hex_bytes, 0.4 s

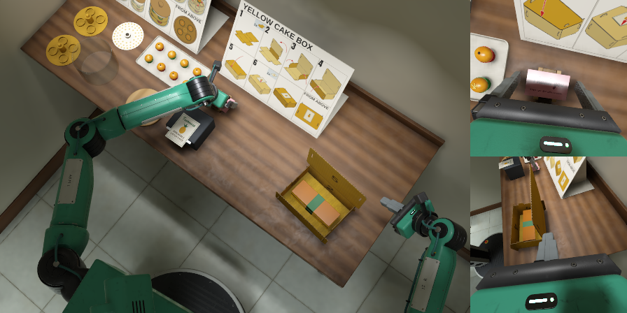R 350 1452 338, -54 64 55, 72 0 70, 0. L -131 1634 759, 23 92 33, 81 1 -59, 108. Base. Camera 1670, -5 95 31, 100 5 0

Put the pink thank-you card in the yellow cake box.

800800800800800800FFB7CA803878800800800050800800800
